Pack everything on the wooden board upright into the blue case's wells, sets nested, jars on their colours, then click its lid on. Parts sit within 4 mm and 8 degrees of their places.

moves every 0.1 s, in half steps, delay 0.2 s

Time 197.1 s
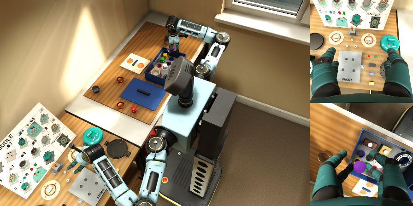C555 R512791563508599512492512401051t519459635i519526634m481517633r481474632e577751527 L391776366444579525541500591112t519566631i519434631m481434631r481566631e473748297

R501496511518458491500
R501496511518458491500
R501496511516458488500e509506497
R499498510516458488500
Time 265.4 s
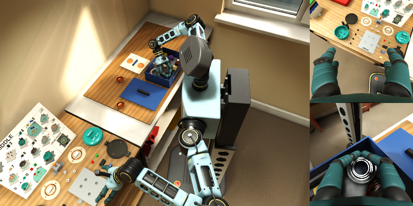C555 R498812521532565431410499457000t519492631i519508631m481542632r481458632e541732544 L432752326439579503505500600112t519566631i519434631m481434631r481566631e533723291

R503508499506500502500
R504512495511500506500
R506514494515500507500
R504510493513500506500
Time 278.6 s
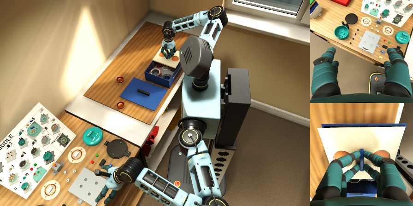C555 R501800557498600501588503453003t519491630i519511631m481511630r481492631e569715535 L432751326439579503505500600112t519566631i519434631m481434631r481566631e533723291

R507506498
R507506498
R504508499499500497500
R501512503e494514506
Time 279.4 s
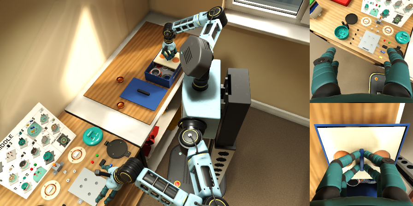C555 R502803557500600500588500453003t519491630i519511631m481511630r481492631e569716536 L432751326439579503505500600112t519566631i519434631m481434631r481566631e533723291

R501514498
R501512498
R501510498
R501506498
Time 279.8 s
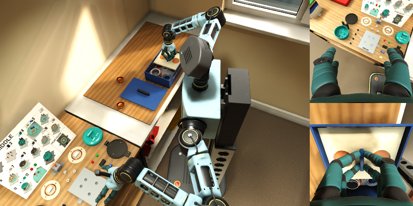C555 R502806557501600500588499453003t519491630i519511631m481511630r481492631e567717537 L432751326439579503505500600112t519566631i519434631m481434631r481566631e533723291

hold
Rt500524485i500461470
hold
R500500500500500500500
Rt500509495i500476486m500477486r500521487
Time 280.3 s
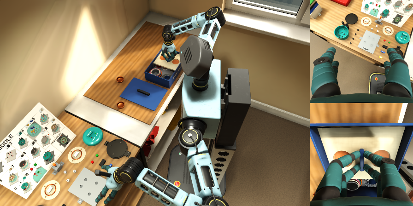C555 R502807557501600500588499453003t519491630i519511631m481511630r481492631e566717537 L432751326439579503505500600112t519566631i519434631m481434631r481566631e533723291

Rt500488500i500508499m500508499r500493499
Rt500486499i500507499m500507499
Rt500486499i500507499m500507499r500493499
Rt500497500i500506500m500506500r500492500
Rt500504501i500502501m500501501r500496501
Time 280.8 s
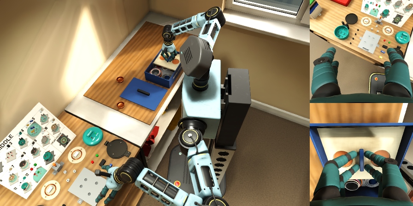C555 R502807557501600500588499453019t519480630i519515630m481516629r481487630e566717537 L432751326439579503505500600112t519566631i519434631m481434631r481566631e533723291

R503500499t500506501i500500501r500499501
Rt500504501i500498501m500498501r500501501
Rt500504501r500502501
Rt500504502m500499501r500504502
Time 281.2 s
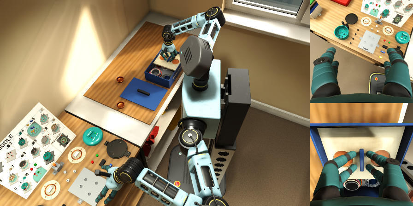C555 R502807557501600500588499453020t519482630i519518630m481518630r481482630e566717537 L432751326439579503505500600112t519566631i519434631m481434631r481566631e533723291

Rt500504502r500505502
hold
Rt499501499r500502500
Rt499499497r500499498
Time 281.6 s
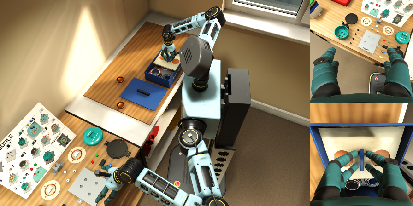C555 R502807557501600500588500453015t519485633i519517631m481517631r481485632e566717537 L432752326439579503505500600112t519566631i519434631m481434631r481566631e533723291

R503498499t500498498r500498499
R501468498501500498500t500499501r500499500
R492434498503500499500t501499502i500501500m500501500r500499501
R469420490505500497500t500488501i500514500m500513500r500488500
R443432480508498496500t500477499i500526500m500525500r500477499
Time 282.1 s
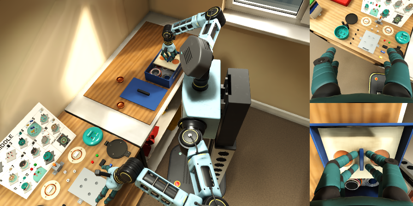C555 R502806557501600500588499453016t518485631i519517631m481517631r481485631e567717537 L432751326439579503505500600112t519566631i519434631m481434631r481566631e533723291

R409460469508498494500i500520500m500520500
R384488463510498495500i500510500m500510499r500487499
R370506461511498493500
R366512460513498493500t500499500
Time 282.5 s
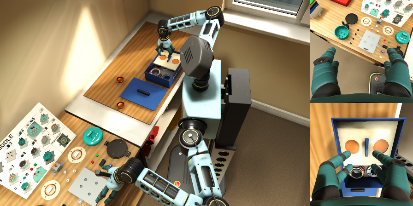C555 R494794554503600504588499453054t518466631i519536631m481535632r481467631e564717538 L432751326439579503505500600112t519566631i519434631m481434631r481566631e533723291

R367512456514498494500
R369512456516498495500
R370512454516498497500e357560488
R367512456514498496500
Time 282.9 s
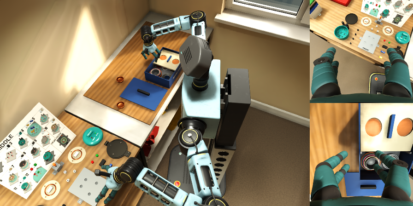C555 R471795547508599511589498454060t518462631i519538631m481537631r481462631e542728544 L432751326439579503505500600112t519566631i519434631m481434631r481566631e533723291

R367510458514496496500t500501500
R368512458514496494500
R368512458516496497500
R373514458516498497500
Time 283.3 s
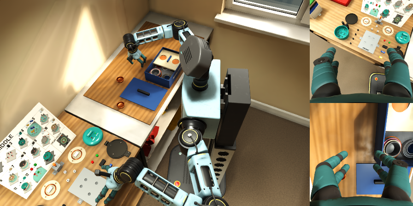C555 R447798540511598519589498455060t518462631i519538631m481537631r481462631e517738541 L432752326439579503505500600112t519566631i519434631m481434631r481566631e533723292

R390528463513498498500
R415540471511498497500
R449546484
R475542494506498502500
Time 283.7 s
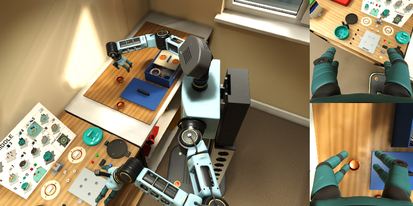C555 R425801533515595526590498456059t518462631i519538631m481537631r481462631e493743526 L432752326439579503505500600112t519566631i519434631m481434631r481566631e534723292

R493528502
hold
hold
hold
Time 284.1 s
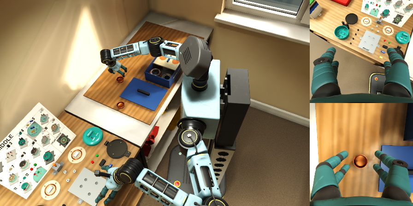C555 R418808530516594530590499456059t518462631i519538631m481537631r481462631e485745518 L432752326439579503505500600112t519566631i519434631m481434631r481566631e534723292

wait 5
R504500501
hold
hold
hold
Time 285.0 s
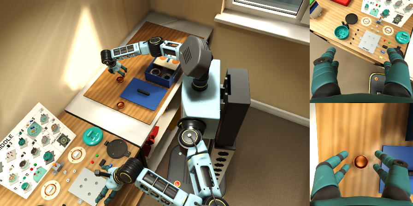C555 R418809531515594530590500457059t518462631i519538631m481537631r481462631e486745518 L432752326439579503505500600112t519566631i519434631m481434631r481566631e534723292

R501520503
R499538504503498499500
R499552502
R501550503
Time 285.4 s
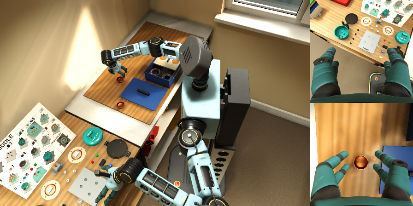C555 R418810531515594530590499457059t518462631i519538631m481537631r481462631e486746518 L432752326439579503505500600112t519566631i519434631m481434631r481566631e534723292

R504542501
R502530501
R502518501
hold
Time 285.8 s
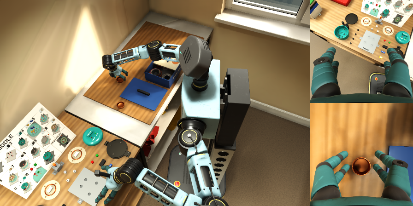C555 R418819531516594531591499457059t518462631i519538631m481537631r481462631e484749514 L432752326439579503505500600112t519566631i519434631m481434631r481566631e534723292

hold
hold
Rt500499500m500495500r500506500
hold
Rm500495500
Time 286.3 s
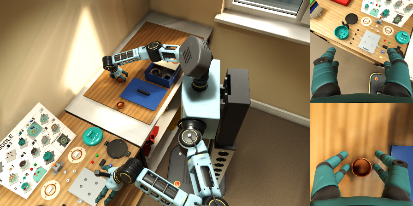C555 R418821531515594531591499458059t518462631i519538631m481537631r481462631e484750513 L432752326439579503505500600112t519566631i519434631m481434631r481566631e534723292

Rm500495500r500505500
Rr500505500
Rm500496500r500505500
hold
Rm500496500
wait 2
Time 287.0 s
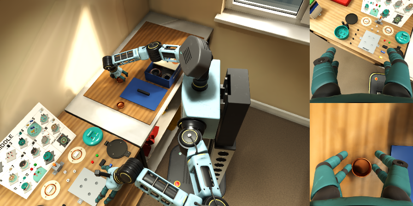C555 R418821531515594531591499458060t518462631i519538631m481533631r481468631e484750513 L432752326439579503505500600112t519566631i519434631m481434631r481566631e534723292

R502464501500496500500
R504428501500490500500
R511392504499482502500
R522380509500476500500
R550386522500472500500
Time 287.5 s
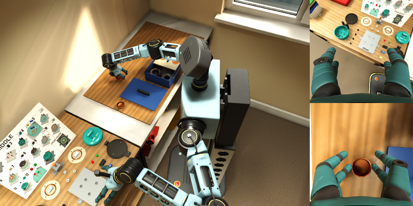C555 R418813531514594532592500461060t518462631i519538631m481533631r481468631e485748516 L432752326439579503505500600112t519566631i519434631m481434631r481566631e534723292

R575406536500470500500
R602438549498468499500
R618468556499468497500
R627488561499466497500
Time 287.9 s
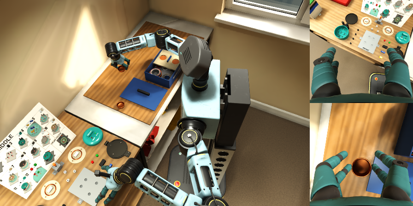C555 R426795535507594534597501477060t518462631i519538631m481533631r481468631e495740529 L432752326439579504505500600112t519566631i519434631m481434631r481566631e534723292

R628496559499466497500
R630500560499466497500
R628500559499466497500
R630500560498466499500
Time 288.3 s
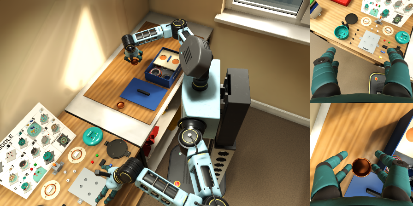C555 R447792546500594535600501498060t518462631i519538631m481533631r481468631e519736541 L432751326439579503505500600112t519566631i519434631m481434631r481566631e534723292

R629500562500466500500
R628498559500468500500
R624500558501470498500e628450467
R611504552499474497500
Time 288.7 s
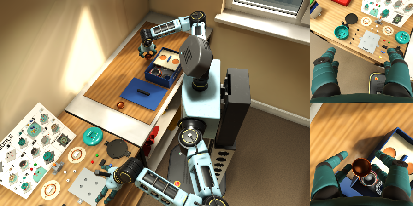C555 R469792556493594534598501518060t518462631i519538631m481533631r481468631e545727544 L432751326439579503505500600112t519566631i519434631m481434631r481566631e533723292

R594512542498480499500
R562522528498486499500
R533528515500490500500
R513522506
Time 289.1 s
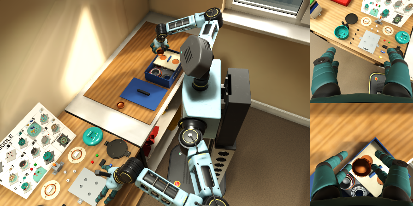C555 R488794565488594532594501533060t518462631i519538631m481533631r481468631e565719538 L432751326439579503505500600112t519566631i519434631m481434631r481566631e533723291

R503512503
hold
hold
hold
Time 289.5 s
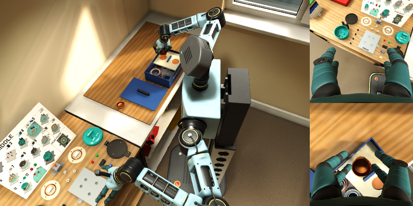C555 R490797567487594532593501536060t518462631i519538631m481533631r481468631e567718537 L432751326439579503505500600112t519566631i519434631m481434631r481566631e533723291

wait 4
R501500498
hold
hold
hold
R499500496
R498502493501498498500
hold
R499504497
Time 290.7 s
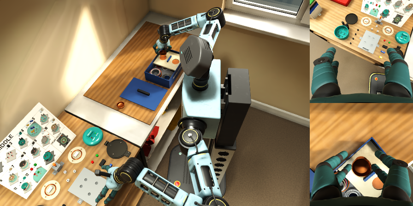C555 R490797566487594532593500536060t518462631i519538631m481533631r481468631e567718537 L432751326439579503505500600112t519566631i519434631m481434631r481566631e533723292

R499514497
R501524498
R501528498
R502528501
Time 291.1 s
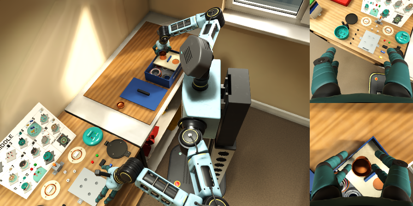C555 R489798566488594532593500537060t518462631i519538631m481533631r481468631e566718537 L432751326439579503505500600112t519566631i519434631m481434631r481566631e533723292

R500522500
R503518499
R501510498
hold
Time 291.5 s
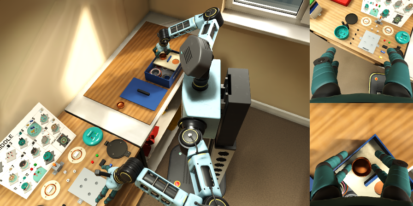C555 R489804566488594532593499537060t518462631i519538631m481533631r481468631e564719538 L432751326439579503505500600112t519566631i519434631m481434631r481566631e533723292

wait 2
Rm500505500r500497500
Rm500506500r500496500
Rm500506500r500495500
Rm500502500r500498500
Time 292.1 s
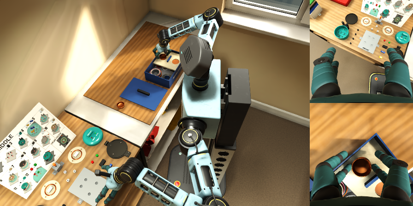C555 R489805566488594532593500537060t518462631i519538631m481533631r481468631e564719539 L432751326439579503505500600112t519566631i519434631m481434631r481566631e533723292

Rm500499500r500501500
Rm500498500
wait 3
R501466498500502500500t500501500m500501500r500497500
R496436492
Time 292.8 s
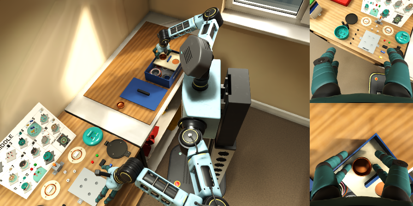C555 R489805566488594532593500537060t518462631i519538631m481536631r481466631e564719539 L432751326439579503505500600112t519566631i519434631m481434631r481566631e533723292

R479424472500504500500
R462436448500506500500
R441464422500508500500
R427488406500508500500
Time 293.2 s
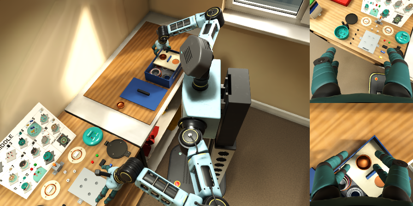C555 R488795563488594532594500535059t518462631i519538631m481537631r481463631e566718537 L432751326439579503505500600112t519566631i519434631m481434631r481566631e533723292

R418504396500508500500
R415510391498510499500
R415510391498510499500
R417510390499510502500
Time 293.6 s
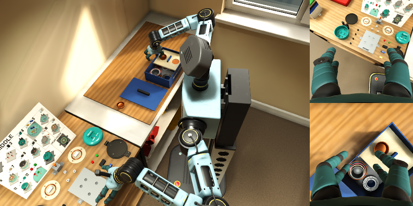C555 R475793547490594533595499531059t518462631i519538631m481537631r481463631e556722542 L432751326439579503505500600112t519566631i519434631m481434631r481566631e533723292

R417510390499510502500
R417510390499510502500
R417510390500510500500e367548475
R417510390500510500500
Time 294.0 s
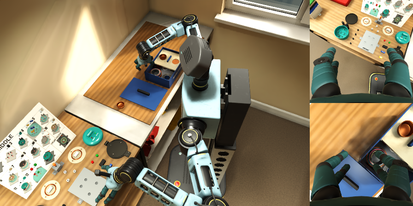C555 R460795528492594533597500524059t518462631i519538631m481537631r481463631e535732544 L432752326439579503505500600112t519566631i519434631m481434631r481566631e533723292

R417508390499510502500
R417508390499510502500
R419510390499510502500
R417510392499508502500
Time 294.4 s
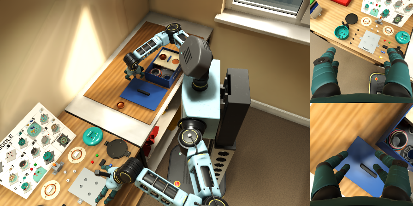C555 R445797508495594534598499518059t518462631i519538631m481537631r481463631e511740538 L432752326439579503505500600112t519566631i519434631m481434631r481566631e533723292

R417512392499508502500
R420514395499508502500
R434530410499506502500
R450544432499506502500
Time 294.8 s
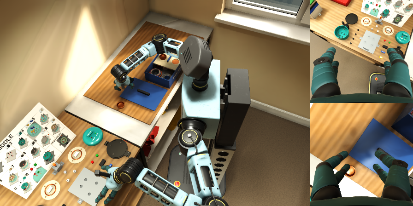C555 R430799489497594534599499512059t518462631i519538631m481537631r481463631e491745524 L432752326439579503505500600112t519566631i519434631m481434631r481566631e533723292

R471550459
R486544483
R497528497
R501514503499500502500
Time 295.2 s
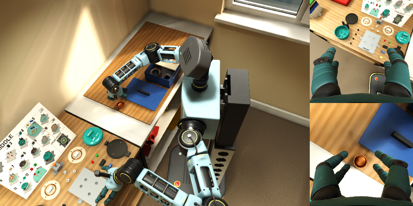C555 R422805478498594534600499508059t518462631i519538631m481537631r481463631e481748509 L432752325439579503505500600112t519566631i519434631m481434631r481566631e534723292

R501504503
hold
hold
hold
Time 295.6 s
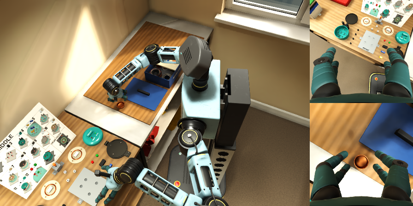C555 R421808477498594534600499508059t518462631i519538631m481537631r481463631e481750508 L432752326439579503505500600112t519566631i519434631m481434631r481566631e534723292

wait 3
R503498503
hold
hold
R503500503
hold
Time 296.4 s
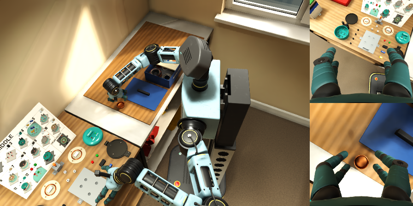C555 R421808477498594534600500508059t518462631i519538631m481537631r481463631e481750508 L432752326439579503505500600112t519566631i519434631m481434631r481566631e534723292

hold
R502520501
R502538501
R502552501499500502500
R503552503
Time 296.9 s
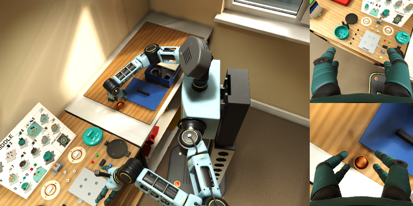C555 R421810478498594534600500508059t518462631i519538631m481537631r481463631e481750508 L432752326439579503505500600112t519566631i519434631m481434631r481566631e534723292

R501542503
R501532503
R502518501
hold
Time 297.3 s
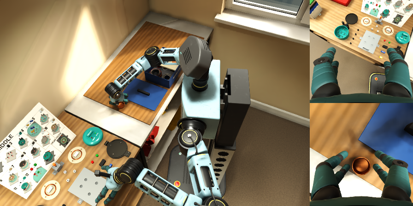C555 R421819478497594534600500508059t518462631i519538631m481537631r481463631e481753507 L432752326439579503505500600112t519566631i519434631m481434631r481566631e534723292

hold
hold
Rt500499500m500494500r500507500
hold
Rm500494500
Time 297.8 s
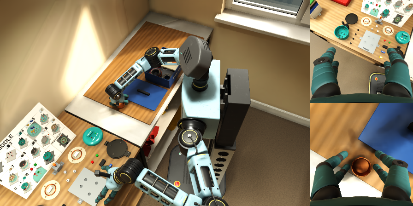C555 R421821478497594534600500508059t518462631i519538631m481537631r481463631e481754506 L432752326439579503505500600112t519566631i519434631m481434631r481566631e534723292

Rm500494500r500506500
Rm500493499r500507499
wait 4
R502468501500504500500
R503434503500512500500
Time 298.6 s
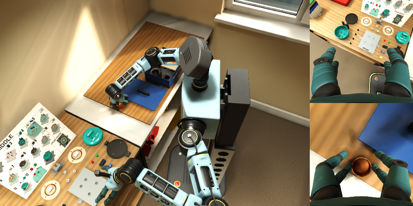C555 R421821478497594534600500508060t518462631i519538631m481532631r481469632e481754506 L432752326439579503505500600112t519566631i519434631m481434631r481566631e534723292

R506400506500520500500
R513384511500528500500
R532386525500532500500e503442537
R554402542500534500500e517428558
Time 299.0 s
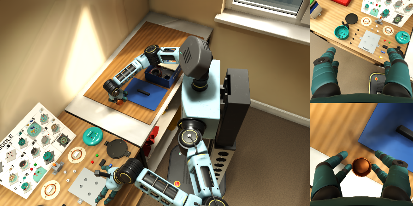C555 R422809478499594534600501500060t518462631i519538631m481532631r481469632e481751508 L432752326439579503505500600112t519566631i519434631m481434631r481566631e534723292

R579434563501538498500e537426577
R595462576499540497500e554438582
R604484581499542497500e570458583
R606494582499542497500
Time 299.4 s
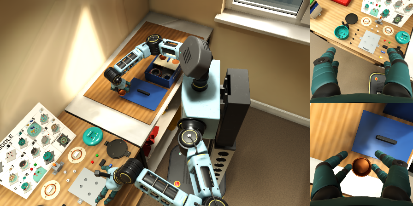C555 R431793485505594534598502480060t518462631i519538631m481532631r481469631e483740517 L432752326439579504505500600112t519566631i519434631m481434631r481566631e534723292

R606500582499542496500
R606500582499544496500
R606500584501544498500
R608500583501544498500
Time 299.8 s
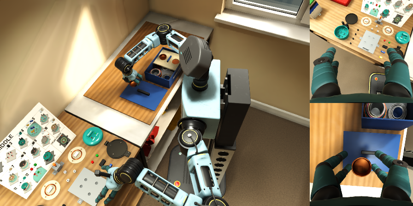C555 R449792499514594530590501456060t518462631i519538631m481532631r481469631e497735531 L432752326439579504505500600112t519566631i519434631m481434631r481566631e534723292

R608500583501544498500
R606500582499544497500
R606500582499544497500
R606500582501544498500
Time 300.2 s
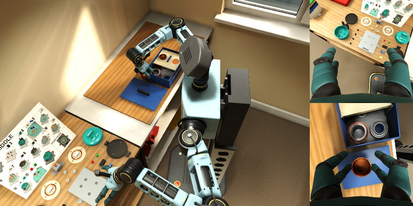C555 R467792514521594526576501434060t518462631i519538631m481532631r481469631e516733541 L432752326439579504505500600112t519566631i519434631m481434631r481566631e533723292

R608500583501542498500
R608500583501542498500
R606498582501540498500
R606498582501538498500
